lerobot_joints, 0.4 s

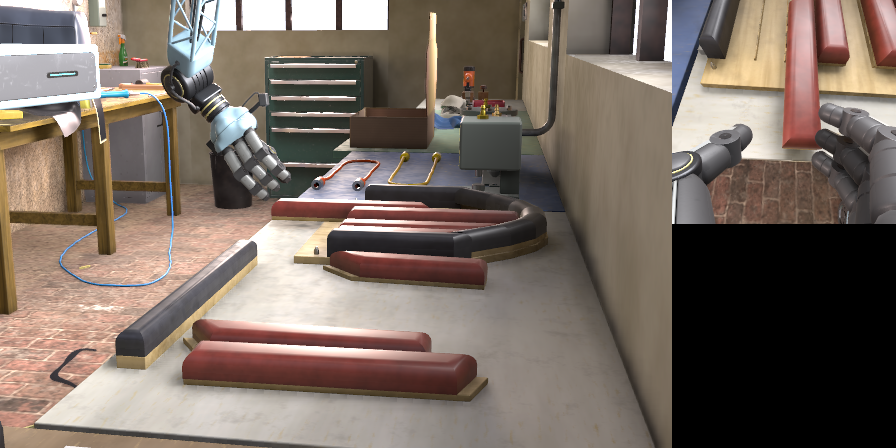R joints -69 69 36 89 86 -71 51, 194 765 92, 65 15 -74, 23 -97 1, 69, tips 0 -47 175, 30 45 178, 0 45 178, -30 45 178. Torso joints 724. Camera 1007 -845 394, -38 90 -22, 92 39 0
{"j1.pos": -69.4, "j2.pos": 69.1, "j3.pos": 36.4, "j4.pos": 88.7, "j5.pos": 85.7, "j6.pos": -70.6, "j7.pos": 51.4, "grip.pos": 45, "thumb_x.pos": 0.0, "thumb_y.pos": -46.9, "thumb_z.pos": 175.2, "index_x.pos": 30.3, "index_y.pos": 45.0, "index_z.pos": 177.7, "middle_x.pos": 0.0, "middle_y.pos": 45.0, "middle_z.pos": 177.7, "ring_x.pos": -30.3, "ring_y.pos": 45.0, "ring_z.pos": 177.7, "t1.pos": 723.7}

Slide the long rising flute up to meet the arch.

{"j1.pos": -76.2, "j2.pos": 72.8, "j3.pos": 30.9, "j4.pos": 84.1, "j5.pos": 80.7, "j6.pos": -77.4, "j7.pos": 56.5, "grip.pos": 46, "thumb_x.pos": 0.0, "thumb_y.pos": -47.8, "thumb_z.pos": 175.2, "index_x.pos": 30.3, "index_y.pos": 45.0, "index_z.pos": 177.7, "middle_x.pos": 0.0, "middle_y.pos": 45.9, "middle_z.pos": 177.7, "ring_x.pos": -30.3, "ring_y.pos": 45.2, "ring_z.pos": 177.7, "t1.pos": 723.8}
